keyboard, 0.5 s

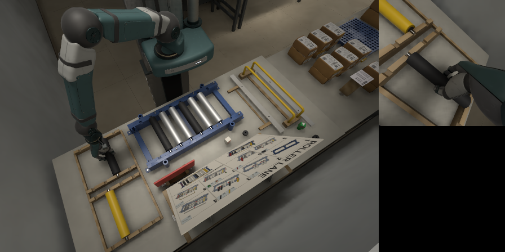R -403 867 288, 44 88 18, -76 47 -46, 5, tips 22 45 122, 21 91 125, 5 41 68. Base. Camera 902, -3 90 44, 100 3 0

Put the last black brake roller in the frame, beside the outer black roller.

> d1 r24 w1 x5 thumb 1 0 0
